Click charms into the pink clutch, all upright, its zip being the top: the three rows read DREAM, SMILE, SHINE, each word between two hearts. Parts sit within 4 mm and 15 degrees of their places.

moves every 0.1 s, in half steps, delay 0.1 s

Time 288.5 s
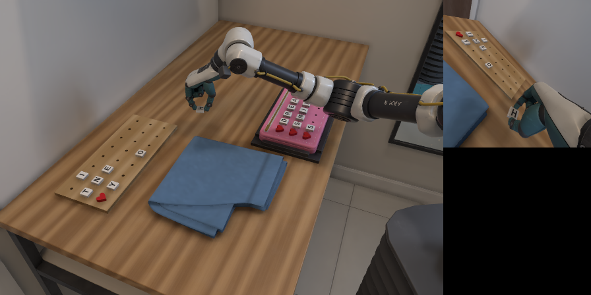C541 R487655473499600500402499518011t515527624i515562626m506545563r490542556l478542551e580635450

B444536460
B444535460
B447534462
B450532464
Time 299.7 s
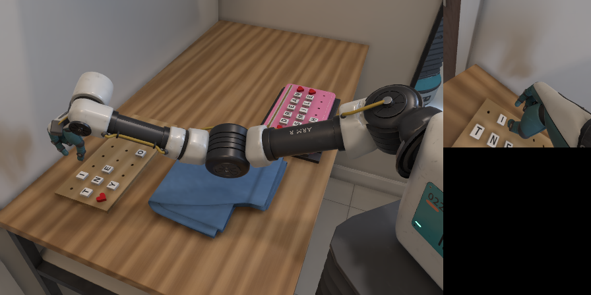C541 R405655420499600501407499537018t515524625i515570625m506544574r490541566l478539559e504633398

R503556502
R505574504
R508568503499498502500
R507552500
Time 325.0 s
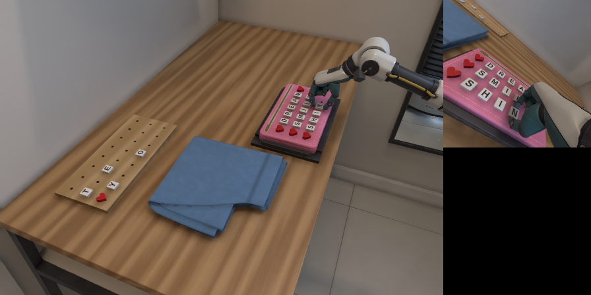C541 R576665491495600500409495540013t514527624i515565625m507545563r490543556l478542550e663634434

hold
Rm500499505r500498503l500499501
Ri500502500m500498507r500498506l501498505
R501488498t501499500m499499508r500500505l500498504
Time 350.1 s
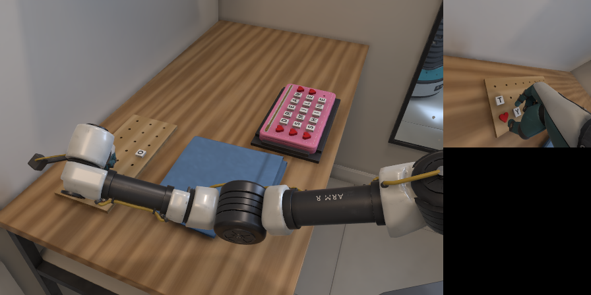C541 R424664403500600501463499593018t515524624i515570626m506543574r490540566l479539560e509635357

R504536498
R504528498
R503516500
R501506498
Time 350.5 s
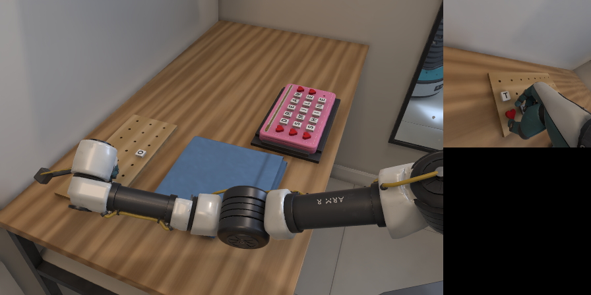C541 R424673402500600501463499593018t515524624i515570626m506543574r490540566l479539560e511638356

hold
hold
Rt500504501i500494500
hold
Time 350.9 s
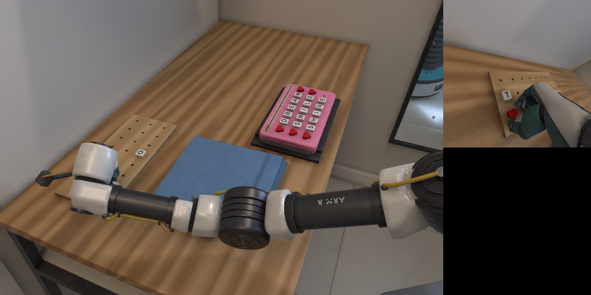C541 R424673403499600501463499593017t515524624i515570626m506543574r490540566l479539560e511638356

R504496498t501504500i501493499
R504498498t501507500i501493500
hold
Rt501502499i500499499
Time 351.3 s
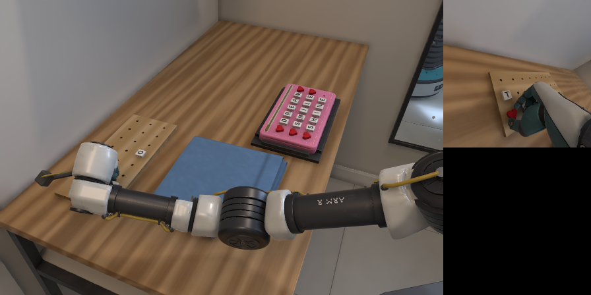C541 R424673402499600501463499593011t515527625i516563626m506543574r490540566l479539560e511638356

R503498500t501506498i501496498m500500499l500500499
R503496500t501510497i501492497m500500497r500500497l501500497
R503488500
R503478500m500500497r500500497l501501497
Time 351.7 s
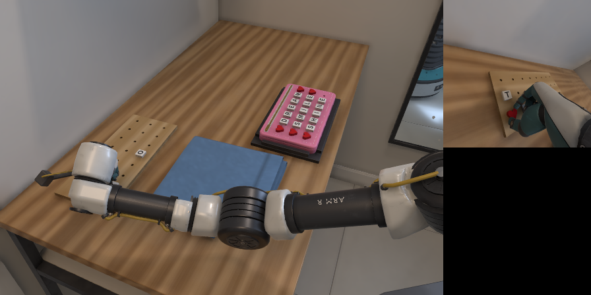C541 R424673402500600501463499593009t515528624i516562625m506543572r490540564l479539558e511638356

R504462498i501492498m500500497r500500497l501500497
R506452499m500500497l500500498
R512444511500494500500m500500497r500500497l500500498
R520442527500488500500
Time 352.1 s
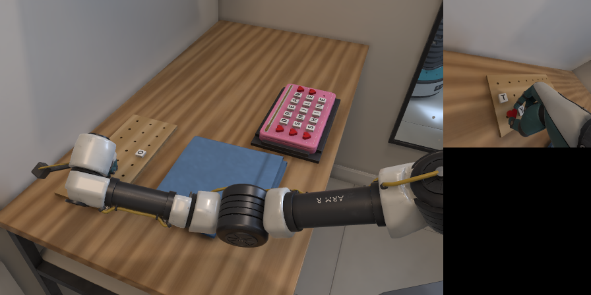C541 R425665403499600501462499593009t515529624i516562625m506544568r491540560l479539554e510637358

R530446547500482500500m500500497r500501497l500501498
R538454563500478500500
R546464576500472500500m500500497l500501498
R550474581500470500500m500500497r499501498
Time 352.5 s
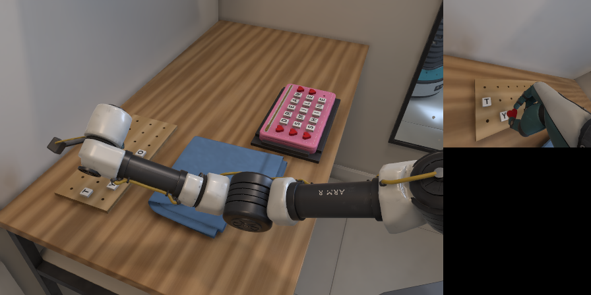C541 R430657413499600501452499587009t515529624i516562625m506544566r491541558l479540552e514637365

R552484585500468500500
R552490585500468500500m500501499r499501499l500501499
R550494581500470500500
R542494571500474500500
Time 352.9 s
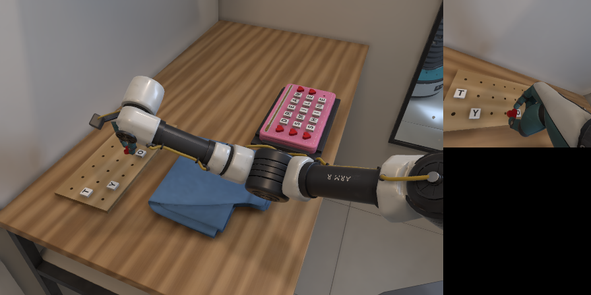C541 R441655432500600501432499573010t515529624i516562625m506544563r490542556l478541551e529637388

R534494555499478502500r500502499
R526494539500484503500
R516496519
R508496506500498500500
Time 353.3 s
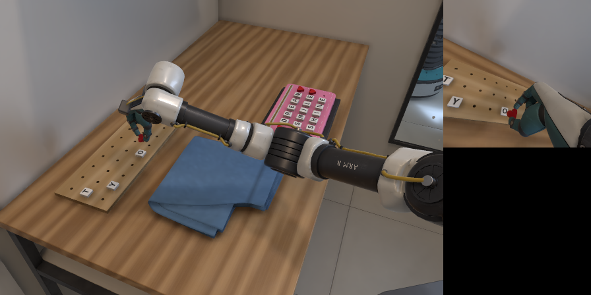C541 R445655440499600501424499565010t515529624i516562625m506545563r490543555l478542551e536633397

hold
hold
hold
B498499497
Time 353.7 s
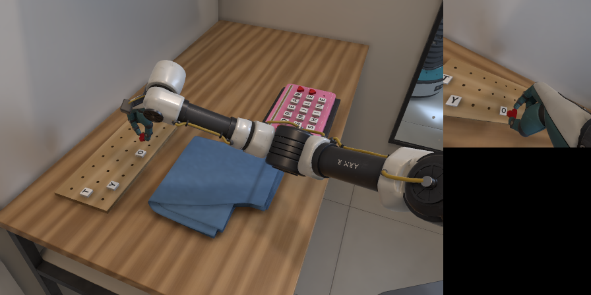C541 R445655440499600500424499565010t515529624i516562625m506545563r490543555l478542551e537633398

B492497487
B483494472
B475492458
B467489445
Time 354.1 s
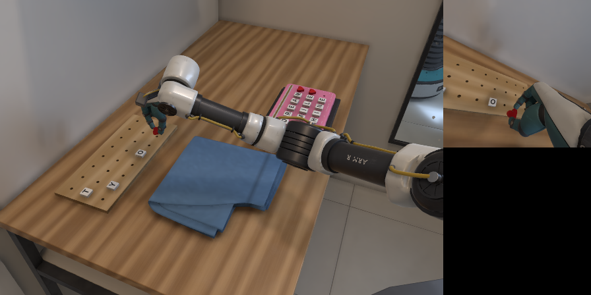C541 R462655455500600501429499571010t515529624i516562625m506545563r490543555l478542551e552632406

B462488437
B458487430
B456487426
B456487427
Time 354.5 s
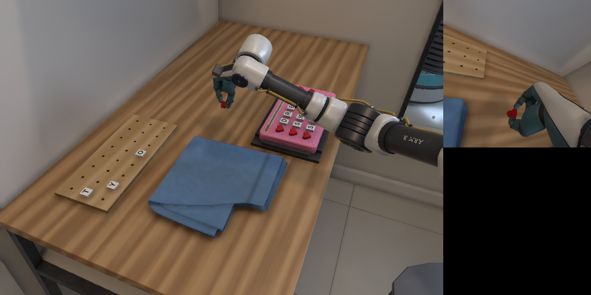C541 R507655484499600501443499582010t515529624i516562625m506545563r490543555l478542551e580632418

B458487430
B463488437
B468490446
B475492459
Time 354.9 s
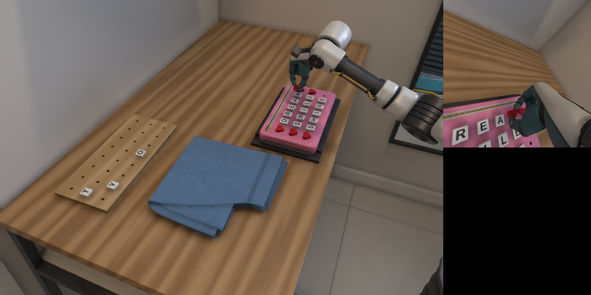C541 R564655506499600501460499592010t515529624i516562625m506545563r490543555l478542551e623633427

B484495473
B493497487
hold
hold
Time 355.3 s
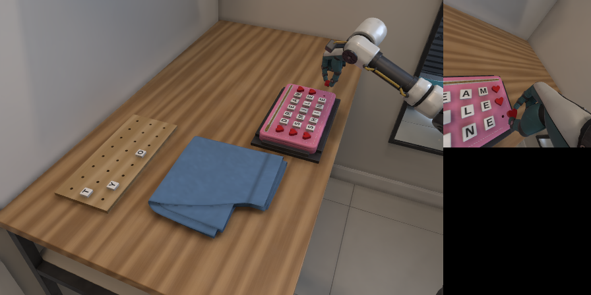C541 R584654510499600501467499594010t515529624i516562625m506545563r490543555l478542551e641633428

hold
hold
hold
hold
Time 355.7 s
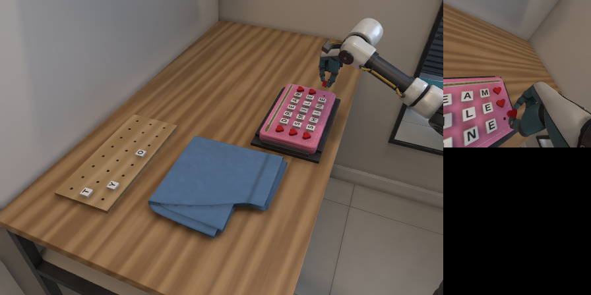C541 R583655511499600501467499594010t515529624i516562625m506545563r490543555l478542551e641633428

hold
hold
R502520497501500498500
R502542497502498497500
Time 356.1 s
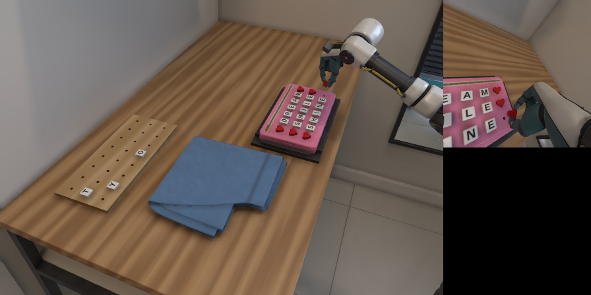C541 R583655511500600501466499594010t515529624i516562625m506545563r490543555l478542551e641633428

R502542497
R501522498
hold
R501500496
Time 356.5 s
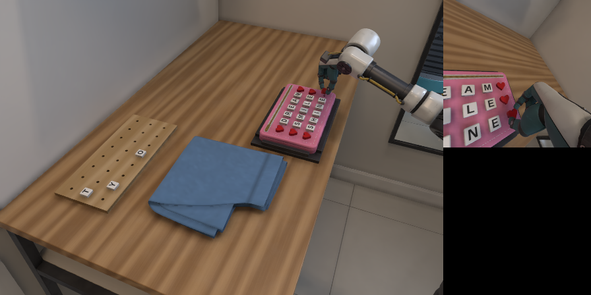C541 R583662511501600502466499594010t515529624i516562625m506545563r490543555l478542551e642635427

hold
hold
R502496497
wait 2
R502498497
R502500497
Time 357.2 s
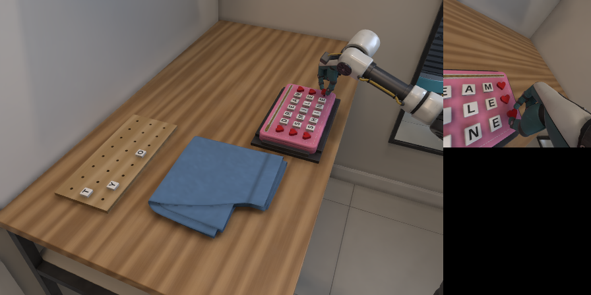C541 R583663511501600502466499594010t515529624i516562625m506545563r490543555l478542551e642636427

R502504497501500498500
R502506497
R502506497
R502502497
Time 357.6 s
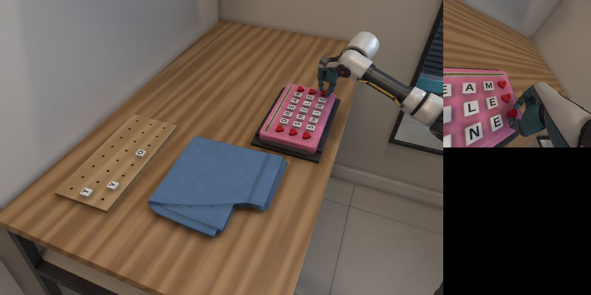C541 R583664511502600502466499594010t515529624i516562625m506545563r490543555l478542551e642636427

R502500497
hold
hold
hold
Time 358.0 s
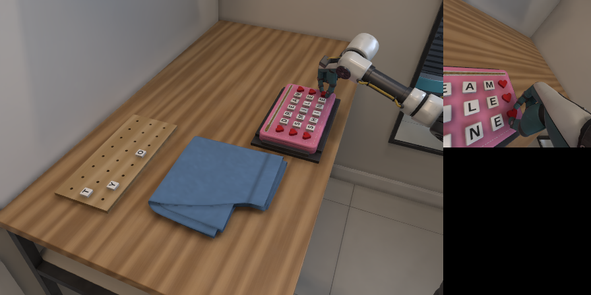C541 R583665511502600502466499594010t515528624i516563626m506545563r490543555l478542551e642637426

Rt500504499i501495499
Rt499500500i500499500
Rt500498500i500502500
Rt500496500i500504500
Rt501495500i500507500m500500502r500499502l500499501
Rm500499505r500496504l501498505
Rt500499500i499503500m500498507r500499505l500499504
Rm500499507r500499503l501498504
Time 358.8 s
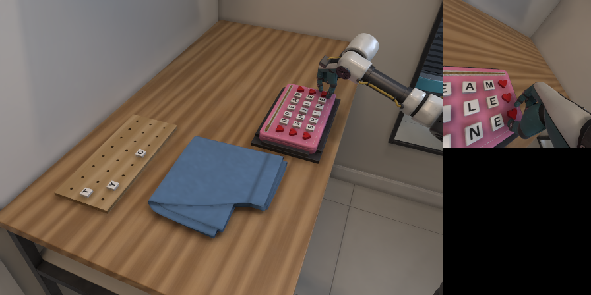C541 R583665511502600502466499594019t515523625i516570626m506544567r490541558l478540553e642637426

R502488497m500500506r500501504l501499504
R502476497r500500504l501499504
R505470489500500503500
R513474475499500504500r500500502
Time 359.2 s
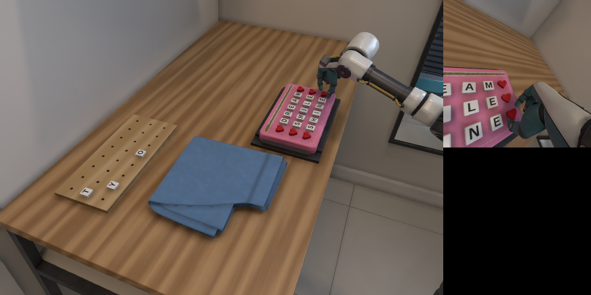C541 R583664511502600502466499594018t515523624i515570626m506543573r490541563l479539558e642636427

R519486464
R519496464498500503500r500499501l500500501
R511502471r500499501
R505502484
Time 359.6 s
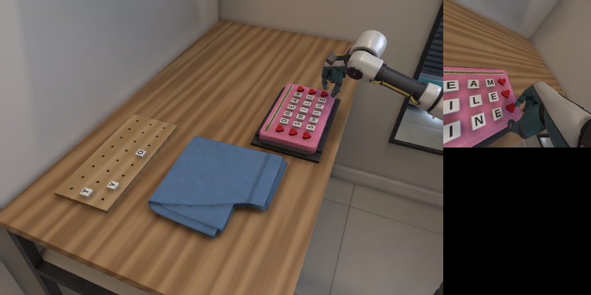C541 R586661505499600502466498594018t515524624i515570626m506543574r490541565l479539559e656631429

Rr500500501
hold
hold
R504508498
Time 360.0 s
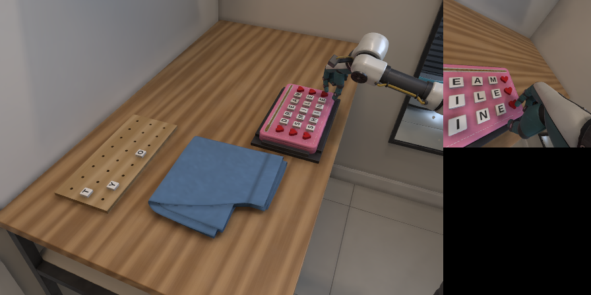C541 R586662504499600501466499594018t515524624i515570626m506543574r490540566l479539560e657631429

R504522498
R502530497
R504534495
R504536495m500500501
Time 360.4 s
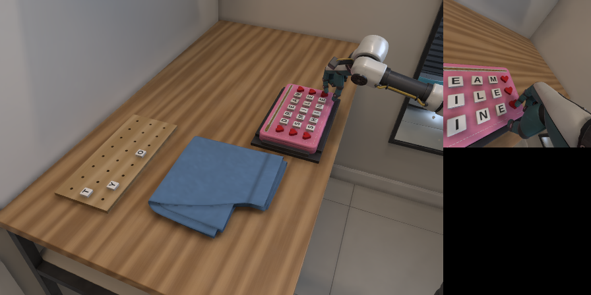C541 R586663504498600503466497594018t515524624i515569625m506543574r490540566l479539560e657632429

hold
Ri500501501
hold
Ri500502501
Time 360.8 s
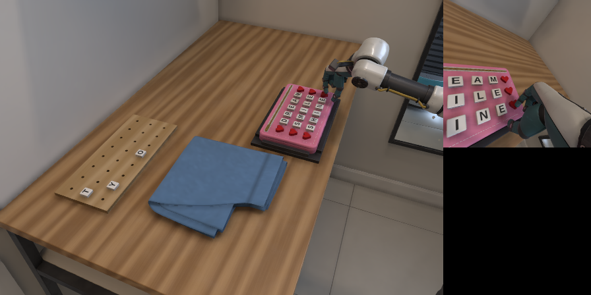C541 R586664505497600505465495594017t515524624i515568625m506543574r490540566l479539560e657632428

R504514495t500492500i500512501
R504482495i501514501
R502448497i500515501
R500416497i500509501
R500406493i499498500
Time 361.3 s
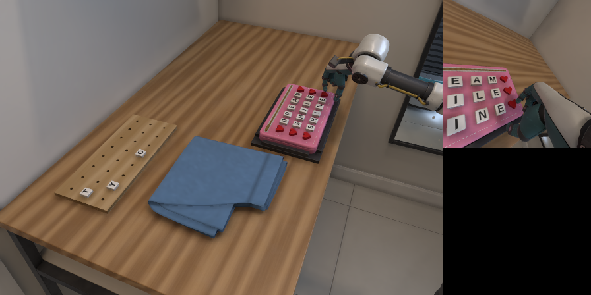C541 R586661505499600501466498594030t515516625i516581626m506543574r490540566l479539560e657630429

R502416494500500497500i500495500
R502436497
R501456498498500499500
R501472498
